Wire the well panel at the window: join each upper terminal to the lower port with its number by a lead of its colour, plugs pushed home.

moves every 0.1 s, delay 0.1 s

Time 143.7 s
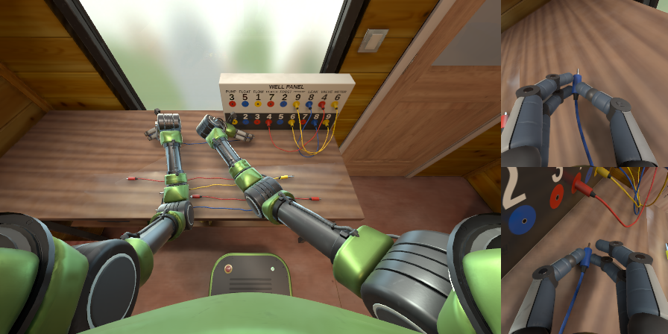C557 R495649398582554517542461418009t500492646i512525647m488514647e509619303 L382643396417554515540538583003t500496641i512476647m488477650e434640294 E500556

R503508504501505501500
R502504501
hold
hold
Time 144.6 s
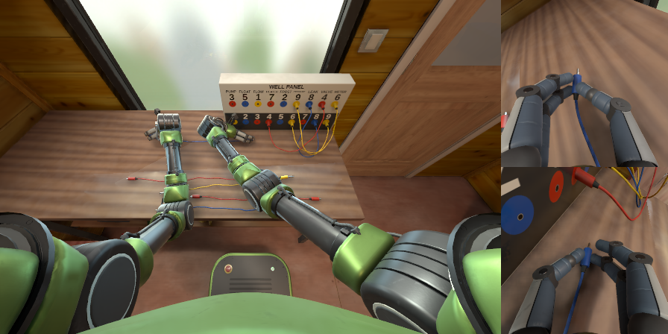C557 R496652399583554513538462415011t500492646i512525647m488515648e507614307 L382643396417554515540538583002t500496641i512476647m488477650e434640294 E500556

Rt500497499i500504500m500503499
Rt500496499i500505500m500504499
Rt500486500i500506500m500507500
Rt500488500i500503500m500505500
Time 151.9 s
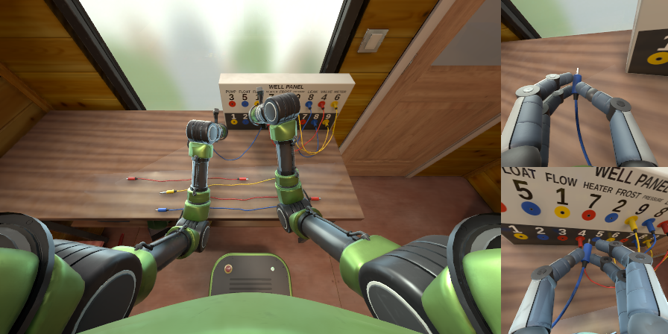C557 R515608390520560578595469500010t500492645i512524647m488513648e535637296 L455631393463556574591537518002t500496641i512475647m488477650e448647282 E500556

R543498512505480495500 L583499498500531501500
R541506518503484496500 L580508504500528500500
R536513524502487497500 L574519513501525500500
R527517526501491498500 L559525520501519499500
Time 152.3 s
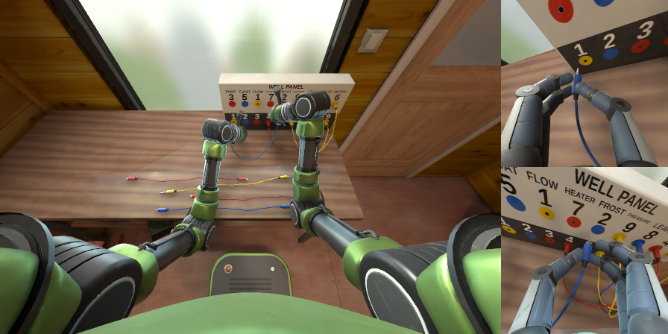C557 R528607394505555583591463519010t500492645i512524647m488513648e546638297 L482631394488555582591539487002t500496641i512475647m488477650e452646283 E500556

R516517523 L538529524501513499500
R507513517 L520524521
R502508509 L507515514
hold
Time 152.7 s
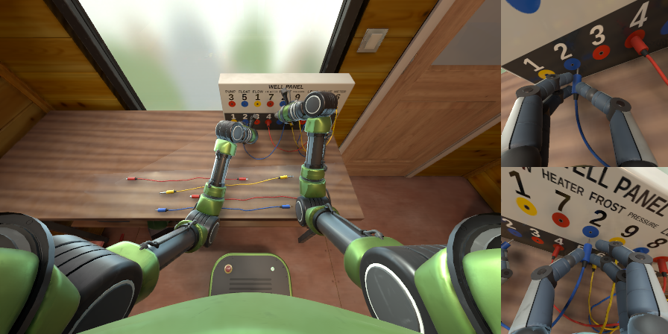C557 R534613401501555584589462524010t500492645i512524647m488513648e550637298 L495640401500555584589538475002t500496641i512475647m488477650e455644286 E500556

hold
hold
hold
R499499499
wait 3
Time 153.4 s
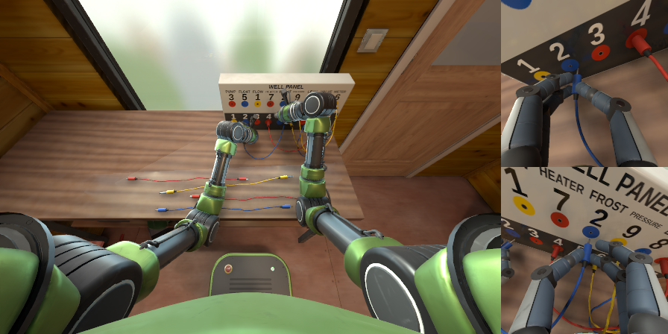C557 R534613402501555584589462524010t500492645i512524647m488513648e551637298 L495641402501555584589538475002t500496641i512475647m488477650e455643287 E500556

hold
hold
R499499499 L499500499
hold
R498499499
hold
R499499499
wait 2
R500498503499500500500 L500498500498495500500
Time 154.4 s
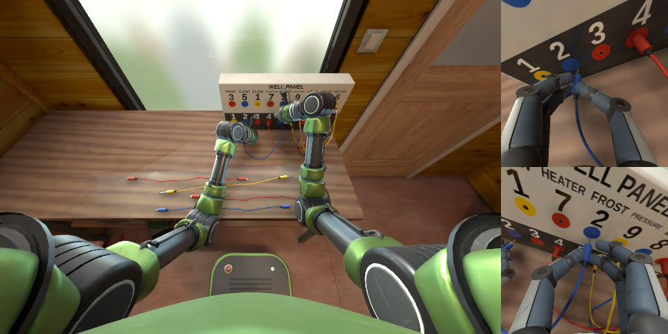C557 R533613402501555584589462524010t500492645i512524647m488513648e550637298 L495641402501555584589538475002t500496641i512475647m488477650e455644286 E500556

R500498506498501500500 L500497502496489500500
R500498509 L500496504494485500500
R500498510 L500496505493484500500
R499499512 L500496505493483500500
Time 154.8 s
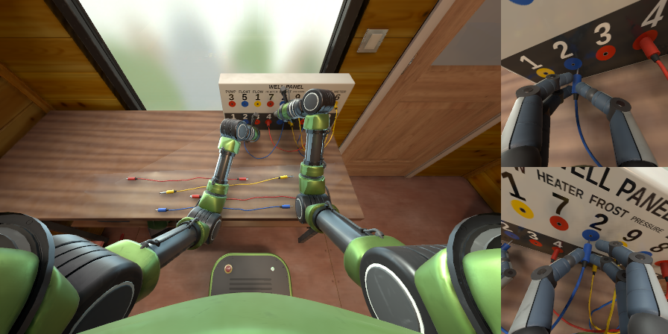C557 R533613404501556583590463524010t500492645i512524647m488513648e550636300 L495641403492558581591537483002t500496641i512475647m488477650e457642288 E500556

R499499513 L500497504494484500500
R499498510 L500497505496488500500
L500498507
L500499511
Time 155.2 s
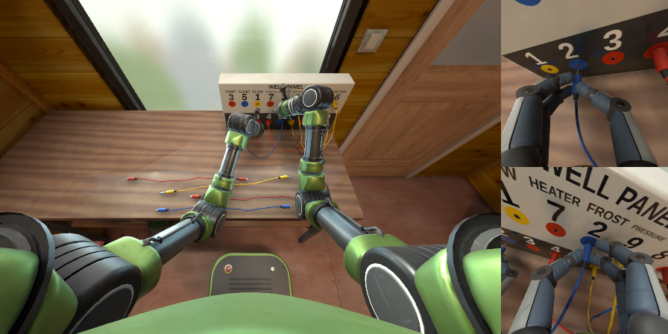C557 R533613408502556583590463524010t500491645i512524647m488513647e550634303 L495640405479563574593536495002t500496641i512475647m488477650e461639293 E500556

L499500514
L499499511
hold
hold
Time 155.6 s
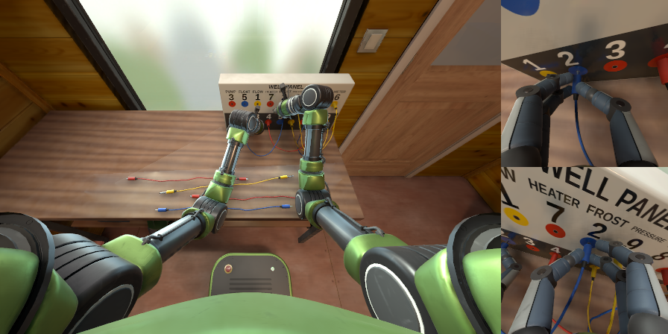C557 R533613408502556583590463524010t500491645i512524647m488513647e550634303 L495640408478564574593536496002t500496641i512475647m488477650e462637296 E500556

hold
hold
Rt500508497m500485494 L500499500t500489493m500525491
R500500500t500503499m500495498 L499499499500502500500t500496498m500509498
R500502497t500499500i500501500m500501500 L497500495503508500500t500501500i500499500m500499500
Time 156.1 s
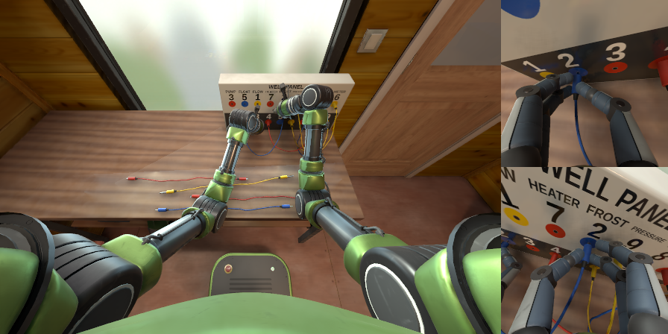C557 R533613408502556583590463524010t500491645i512524647m488513647e550634303 L495640408478564574593536496003t500496641i512475647m488477650e462637296 E500556

R500503493501499500500t500498500i500503500m500502500 L493501491507516500500t500502500i500497500m500498500
R501504489502499500500t500497500i500504500m500503500 L491502487510521500500t500503500i500496500m500498499
R501503487502498500500i500501500 L490501485510523500500t500504500i500496500m500497499
R500501489502499500500i500497500 L492500488508517500500i500499500m500498500
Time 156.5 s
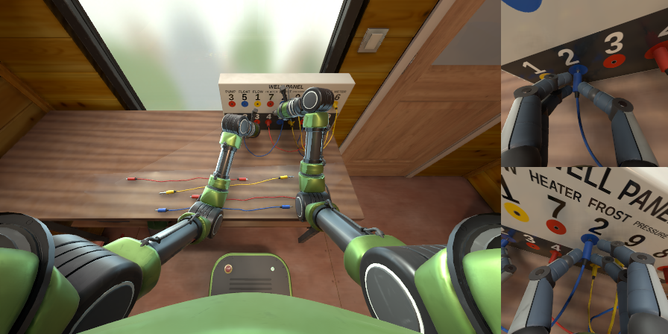C557 R534614406501555583589462524016t500488646i512527647m488516648e550635301 L493640406491559581591537484009t500500642i512472647m488474650e458640292 E500556

R500501493i500495500 Li500503500m500499500
Rt500495500i500493500m500502499 Li500505500m500501500
R500500499i500493500m500501499 Li500506500
Li500507500
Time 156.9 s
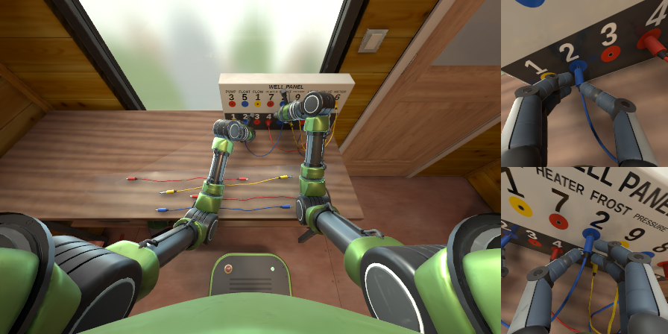C557 R534615404500554584589462524017t500485646i512521647m488517647e551637299 L492640404500554584589538475011t500502642i512475647m488473650e454643288 E500556

Li500507500
Rt500499500i500498500
Ri500499500 Li500503500
Rm500499500
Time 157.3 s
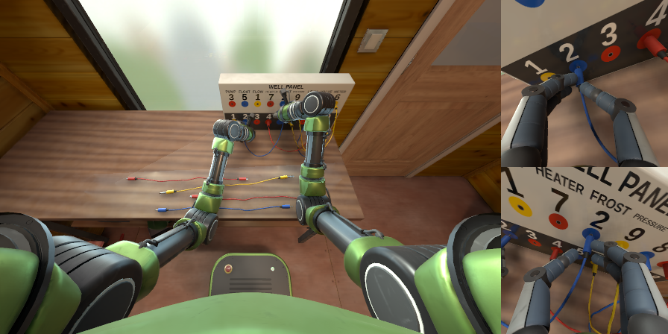C557 R534614404500554584589462524018t500482646i512517647m488517647e551637299 L492640404500554584589538475007t500502642i512482647m488473650e454643288 E500556

hold
hold
hold
Lt500499499
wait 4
Rt500501500i500499500m500499500 Lt500505503i500501500m500507498
Rt500505500i500495500m500495500 L497499499t500509505i500505500m500514497
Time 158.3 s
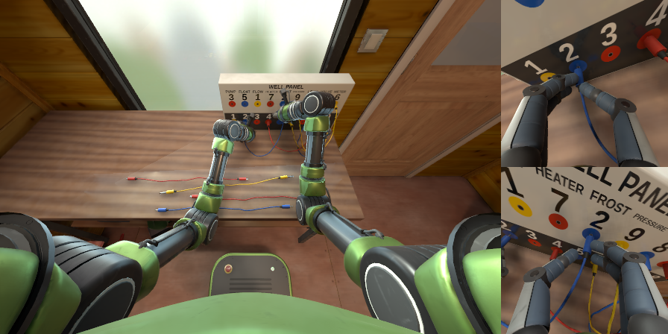C557 R534614404500554584589462524018t500482646i512517647m488517647e551637299 L492640404500554584589538475006t500501641i512483647m488473650e454643288 E500556

L496499499
R500500498t500505500i500495500m500495500 L496499499t500505502i500505500m500509499
Rt500505500i500495500m500495500 Li500505500m500507499
Rt500505500i500495500m500495500 Li500505500m500506500
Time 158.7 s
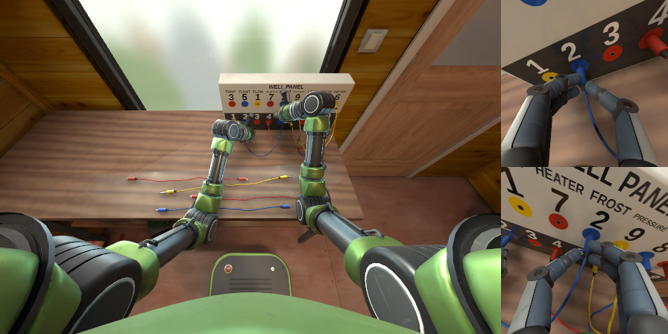C557 R534614404500554584589462524008t500487646i512513647m488512647e551637299 L491640404500554584589538475006t500510645i512487647m488486647e454643288 E500556

Rt500505500i500495500m500494500 Li500505500m500506500
R499499499t500505500i500494500m500494500 L500499499i500506500m500505500
R499499500t500506498i500494498m500495498 L501499500t500496498i500503498m500503498
R498498501t500516492i500487494m500487494 L503498501t500488495i500508496m500508496
